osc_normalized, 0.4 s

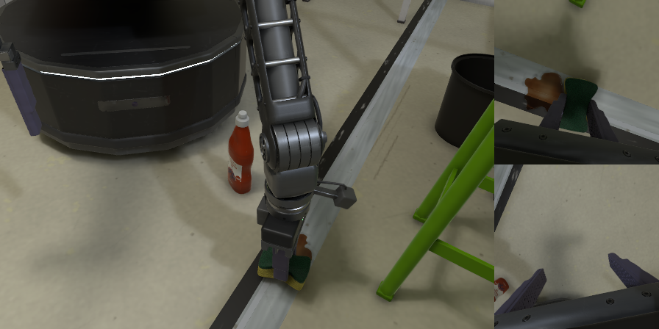R 506 -178 295, 0 0 -100, 0 -100 0, 110. L 628 225 42, 5 7 -100, 81 -58 0, 37. Camera 959 48 603, -71 21 -68, 24 97 5

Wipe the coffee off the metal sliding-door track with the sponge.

[0.000, 0.000, 0.000, 0.000, 0.000, 0.000, -1.00, -0.062, 0.063, -0.083, 0.000, 0.000, 0.000, 0.36]
